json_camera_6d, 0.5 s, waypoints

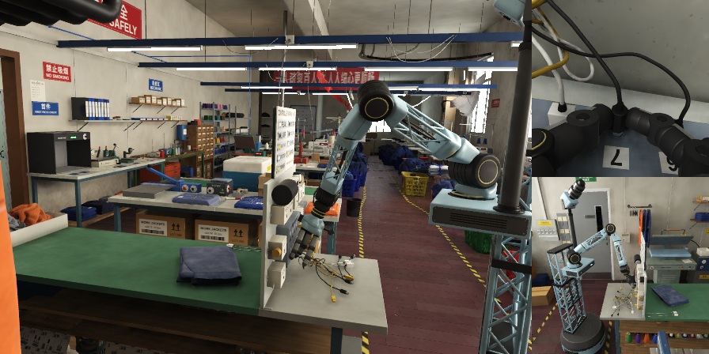R 144 322 1658, -43 89 17, -7 15 -99, 9, tips 0 -19 175, 30 95 176, 0 14 176, -30 94 176. Base. Camera 702, 3 -99 -15
{"arm": {"position": [0.144, 0.322, 1.658], "rotation": [0.902, 0.433, 0.002, -0.071, 0.152, -0.986], "gripper": 0.009, "thumb": [0.000, -0.019, 0.175], "index": [0.030, 0.095, 0.176], "middle": [0.000, 0.014, 0.176], "ring": [-0.030, 0.094, 0.176]}, "base": [0.000, 0.000, 0.000]}

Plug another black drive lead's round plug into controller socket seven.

{"arm": {"position": [0.142, 0.322, 1.659], "rotation": [0.901, 0.434, 0.002, -0.071, 0.152, -0.986], "gripper": 0.000, "thumb": [0.000, 0.001, 0.167], "index": [0.030, 0.095, 0.176], "middle": [0.000, -0.015, 0.161], "ring": [-0.030, 0.095, 0.176]}, "base": [0.000, 0.000, 0.000]}
